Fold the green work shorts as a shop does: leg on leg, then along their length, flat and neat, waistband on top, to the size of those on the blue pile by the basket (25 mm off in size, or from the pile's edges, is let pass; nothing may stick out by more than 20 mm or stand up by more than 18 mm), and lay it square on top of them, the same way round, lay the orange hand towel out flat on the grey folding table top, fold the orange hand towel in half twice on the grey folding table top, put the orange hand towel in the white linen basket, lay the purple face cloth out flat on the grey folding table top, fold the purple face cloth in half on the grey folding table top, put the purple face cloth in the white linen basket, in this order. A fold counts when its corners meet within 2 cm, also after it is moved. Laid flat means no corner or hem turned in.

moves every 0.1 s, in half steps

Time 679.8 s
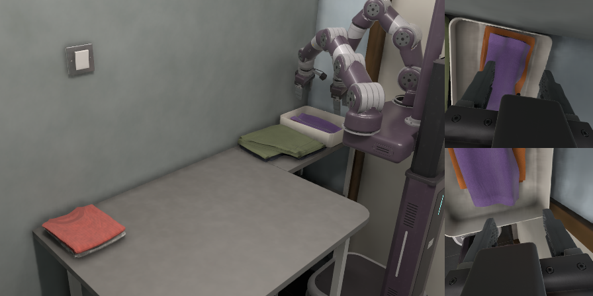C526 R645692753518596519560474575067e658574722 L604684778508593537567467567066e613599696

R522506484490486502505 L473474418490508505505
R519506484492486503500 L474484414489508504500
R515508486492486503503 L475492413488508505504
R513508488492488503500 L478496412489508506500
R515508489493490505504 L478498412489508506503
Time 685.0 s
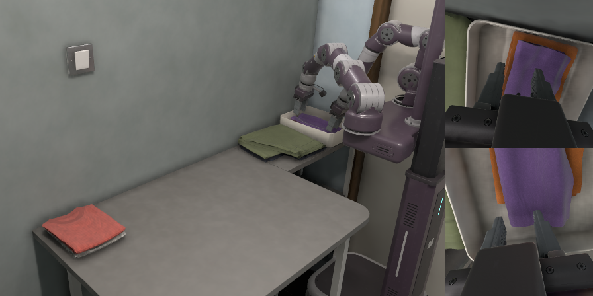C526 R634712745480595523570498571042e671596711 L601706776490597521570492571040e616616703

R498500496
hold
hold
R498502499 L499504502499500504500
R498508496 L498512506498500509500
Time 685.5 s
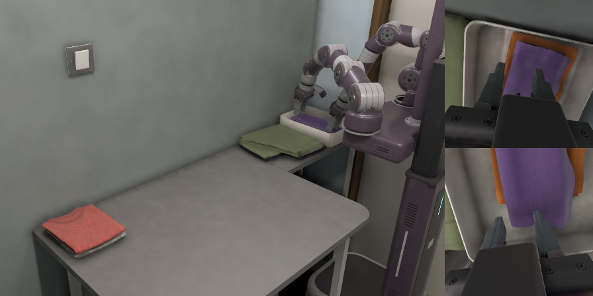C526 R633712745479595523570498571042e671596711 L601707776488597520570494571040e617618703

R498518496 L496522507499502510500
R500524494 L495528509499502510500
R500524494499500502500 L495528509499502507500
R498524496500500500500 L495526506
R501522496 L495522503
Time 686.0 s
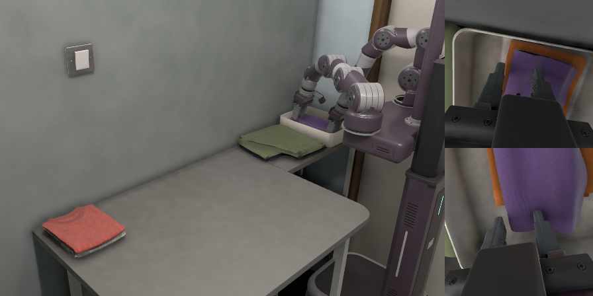C526 R633719745480596521570499572042e669601713 L600714779483597519571499570040e618629705

R503520497e485512511 L496520502
R501514498500500500500 L498512499
R497514497 L498502499
hold
hold
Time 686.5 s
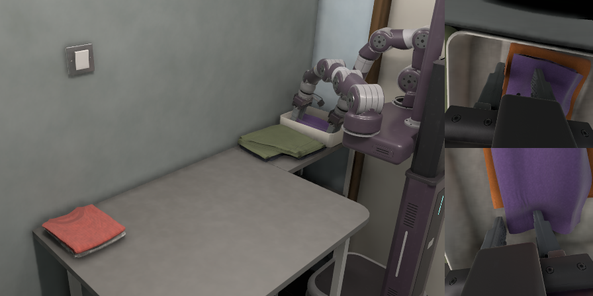C526 R632722746479595522570499571042e667604715 L599717779483597519571499570040e618633705

hold
hold
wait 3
R501500498
hold
R500502497
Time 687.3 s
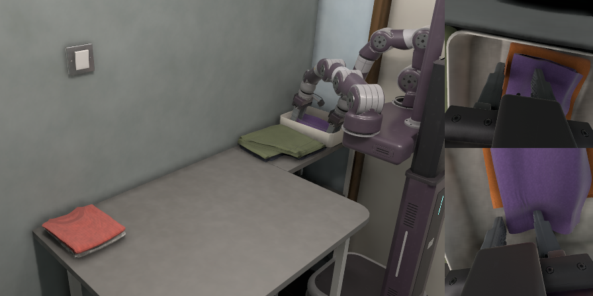C526 R633722746479595522570499571042e667604715 L599717779483597519571499570040e618633705

hold
R498500499500500500493
R500500500
R503500500500500500493
R504500501
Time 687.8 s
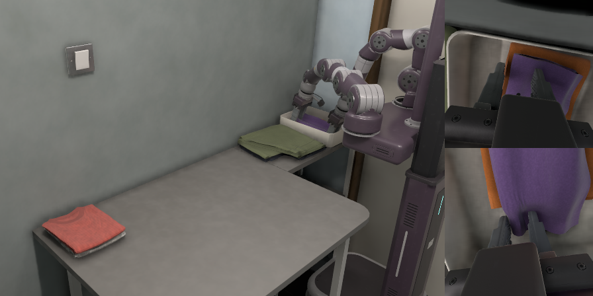C526 R633722746479595522570498571028e667604715 L599717779483597519571499570040e618633705

R504500501500500500496
R503500503
R503500503502500501495
R503500503
R504498501500500500495
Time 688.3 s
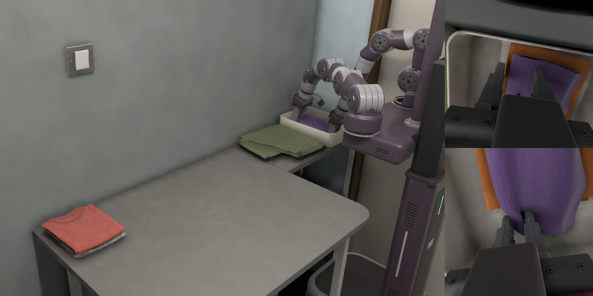C526 R634722747479595523570498572019e668605715 L599717779483597519571499570040e618633705

R504500501
R503502503500500500495
R503500503
R504500501500500500495
R504500501
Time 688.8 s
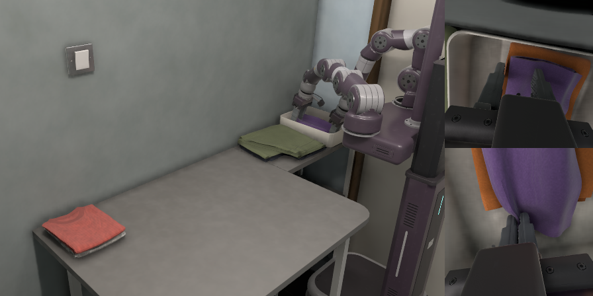C526 R635722748479595522570499572006e668605716 L599717779483597519571499570040e618633705

R504500501
R504500501
R504500501
hold
hold
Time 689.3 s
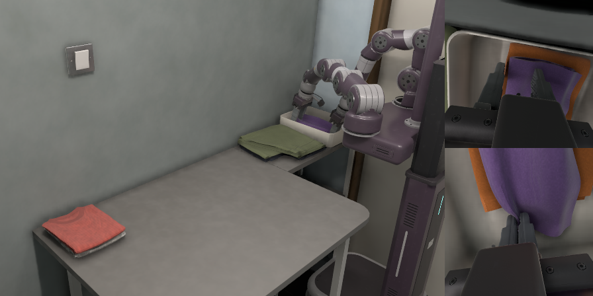C526 R635723749479595522570499572006e669605716 L599717779483597519571499570040e618633705

R501502498
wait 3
L503498500500500500494
L504500501500500500489
L504500501
L503500500500500500493
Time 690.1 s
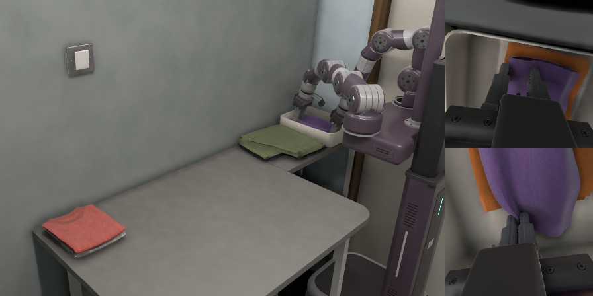C526 R635723749479595522570498572006e669605716 L600717780483597519571499570022e618635705

L503500500
L503500503500500500496
L503500503
L504500501500500500495
L504500501
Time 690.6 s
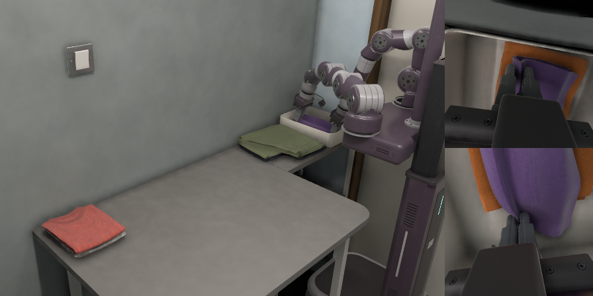C526 R635723749479595522570498572006e669605716 L601718781483597519571499570014e619638705

L504500501500500500496
L504500501
L503500500500500500497
L503498503
L504500501
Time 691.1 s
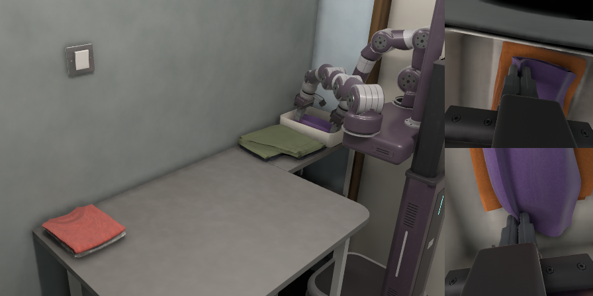C526 R635723749479595522570498572006e669605716 L602718782483597519571499570006e619642705

hold
L503498500
L503498500502500501490
hold
hold
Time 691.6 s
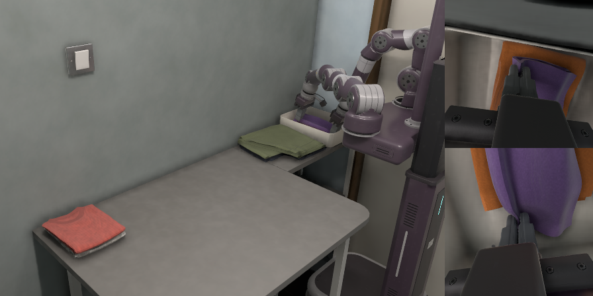C526 R635723749479595522570498572006e669605716 L602718782482597519571499570005e620643705

hold
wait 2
R500494497498500499500 L498496496500500500510
R500488497495500496500 L497494495501500498519
R498482499494502492500 L492492493
R500478497491502489490 L489490488498500499513
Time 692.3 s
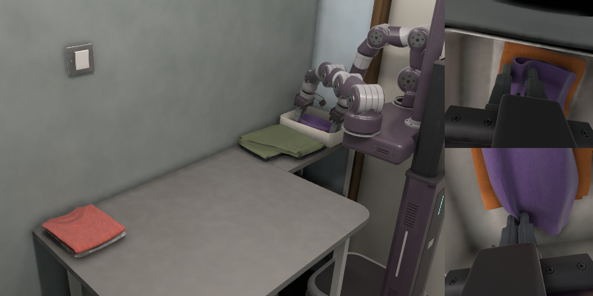C526 R635720749483597519570498571005e665601719 L601717782483597520571499570036e619639705

R501476496486500488500 L489488485
R501476496485500487500 L490486487
R498476499485500487500 L495484488501498496500
R497480497486500488500 L498482490502500491500
R501488493491500492500 L501484490501500493500
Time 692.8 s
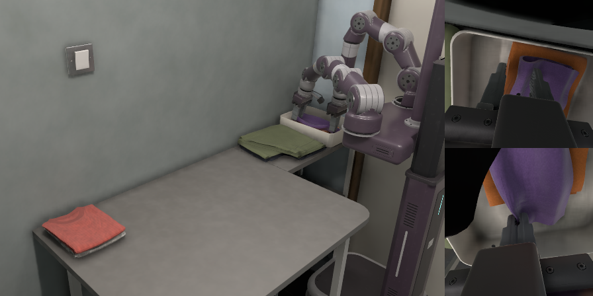C526 R636715748495600506570499571005e650590734 L600714779487597520571495570037e617630705

L501490493
hold
hold
R498498499
R497500500
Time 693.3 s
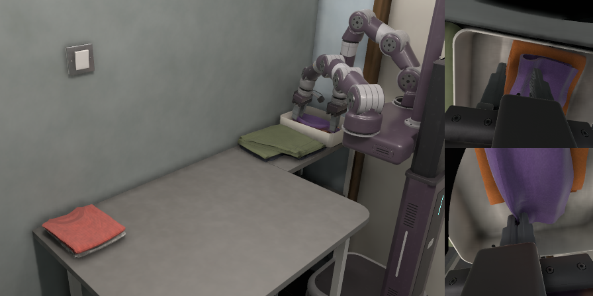C526 R636715748495600506570499571005e649589735 L600713779487597520571495570037e617629705

hold
R498498499
R498498499502500501500
hold
R501498498
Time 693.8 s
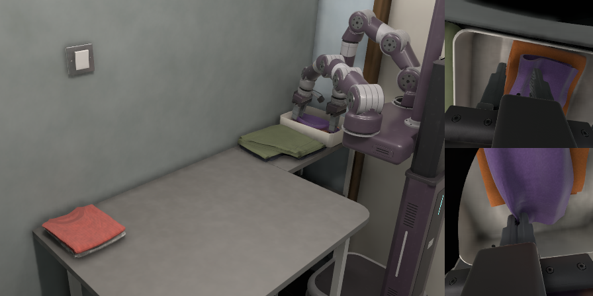C526 R635715749495600506570499571005e649589735 L600713779487597520571495570037e617629705

R501498498
hold
R501500498502500501500
hold
R501498498e508504494
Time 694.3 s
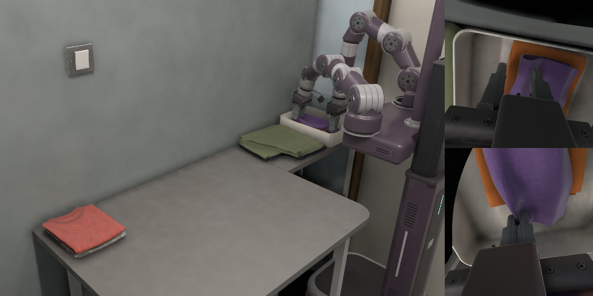C526 R635715749494600507570499571005e650590734 L600713779487597520571495570037e617629705

Re496500505 L500496497500500497503
R501494498498500496500e511502491 L501492496500500494500
R501492498497500495500e507500492 L502488494501500493500e496498499
R501494496494500495500e505502494 L502490494
Re508504494
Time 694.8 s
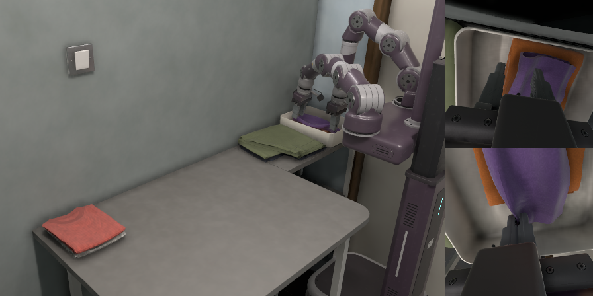C526 R636714748497600506570498571005e649589735 L600712778491598520571493570040e616628704

Re513506490
R498498499e515508489
Re515506489
Re515508489
hold
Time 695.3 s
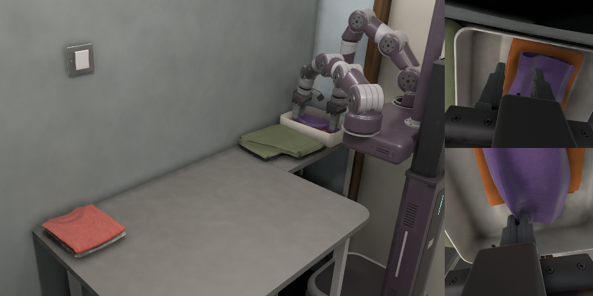C526 R636714748497600505570498571005e648588735 L600712778491598520571493570040e616628704

hold
hold
hold
hold
hold
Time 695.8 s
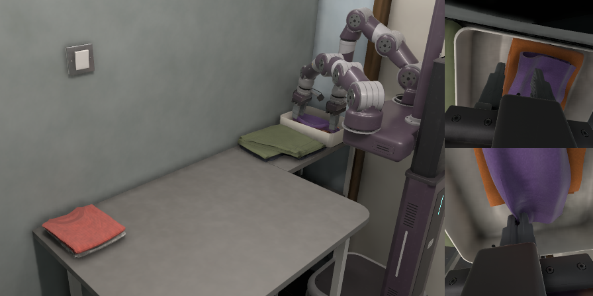C526 R636714748497600504570499571005e647588737 L600712778491598520571493570040e616627704

R501500496500500500517
R495500493
R491498489500500500506
R491494489
R492490491
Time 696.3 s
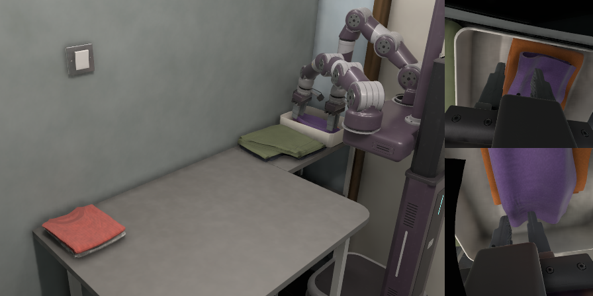C526 R634713747497600504570499571026e646587736 L600712778491598520571493570040e616627704

R495486493501500498500
R498482496
hold
R500496497
R500498497
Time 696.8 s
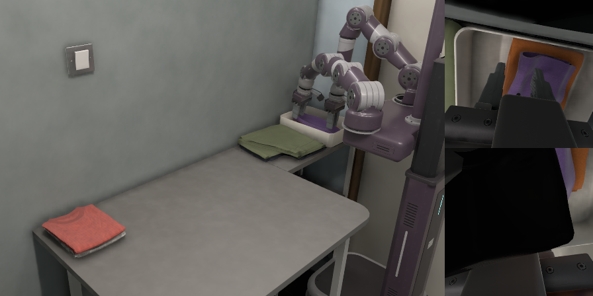C526 R633711747498600505570498571026e646585734 L600712778491598520571493570040e616627704

hold
hold
hold
hold
R499502492501502498500 L500496497500500500496
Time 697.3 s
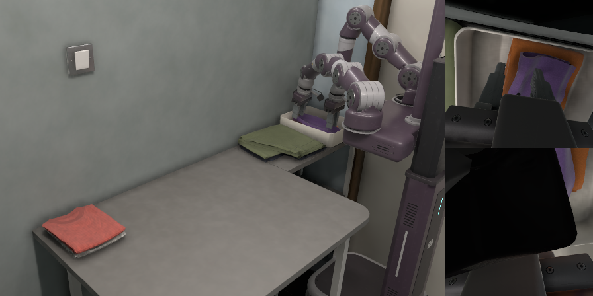C526 R633711746498600505570498571026e646585734 L600712778491598520571493570037e616627704

R498504487504502495500 L498498496500500503490
R495506485507502495500
R493508486507502495500 L498498496499500504500
R499506489505502497500
hold
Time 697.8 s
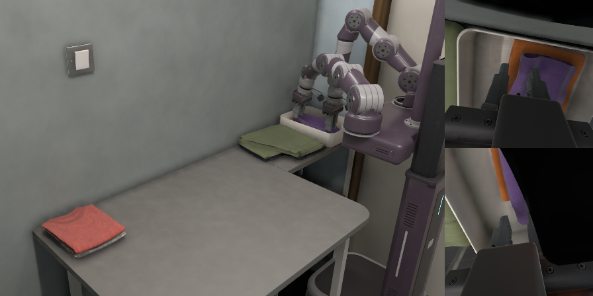C526 R632712744502600509572492569026e643587730 L600712778488597519571495570030e616628704

hold
L500500497
hold
hold
R500500497e528512477 L500498497500500500497
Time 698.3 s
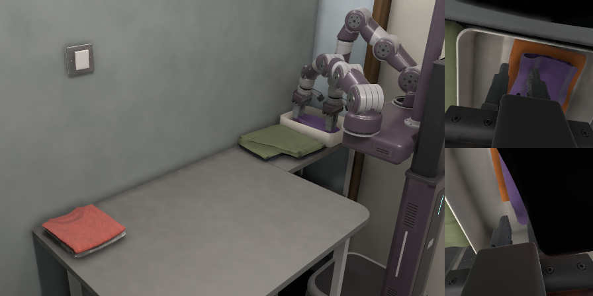C526 R632712745502600509572492569026e643587730 L600712778488598519571495570030e616628704

R500508497504500498500 L500500497500500503500
R506518490504500495500 L501502496
R509524487504500493500 L501506496500500503500
R504524493504500495500 L500510497500500503500
R501524496503500497500 L498516499500500503500
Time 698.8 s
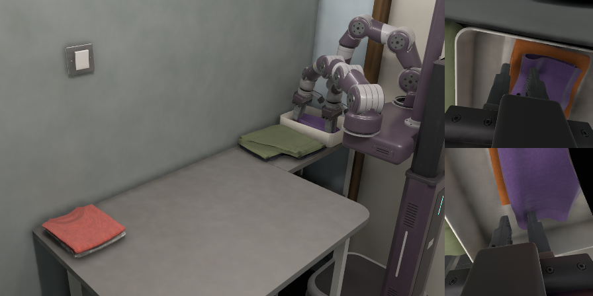C526 R632717744505599513571487569026e646593725 L600714778486597519571497570027e617630704

R503522497 L501516498
R503520497 L501514498
R503516497 L503512497
R501512496 L501508498
R500508497 L501504498
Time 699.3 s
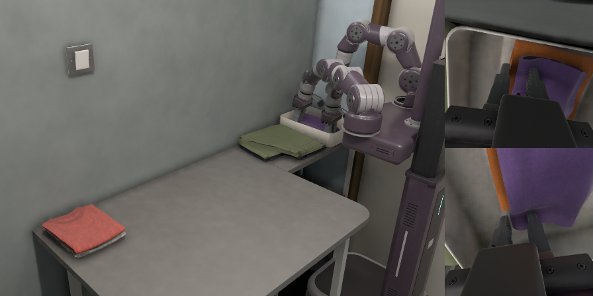C526 R632722744506599513571487569026e645598725 L600718778485597519571497570027e617633705

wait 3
R500500497
hold
R501500498
R501500498
hold
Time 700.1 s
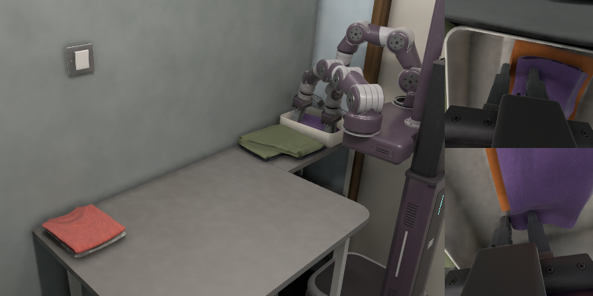C526 R632722744506599513571487569026e645599725 L600718778485597519571497570027e617634705

R500502497
R501502498500500500495
R503500500
R503500500500500500497
R503500500
